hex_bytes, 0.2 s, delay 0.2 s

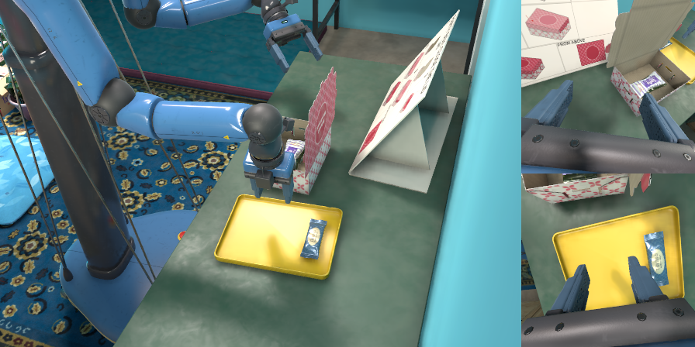R -16 849 893, 6 98 20, 95 0 -30, 56. L 66 781 1319, 44 53 -73, -85 0 -52, 94. Base. Camera 956, -4 66 75, 100 5 0

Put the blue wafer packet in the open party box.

7B998684280D7FA7E468B800800800800800800000800800800
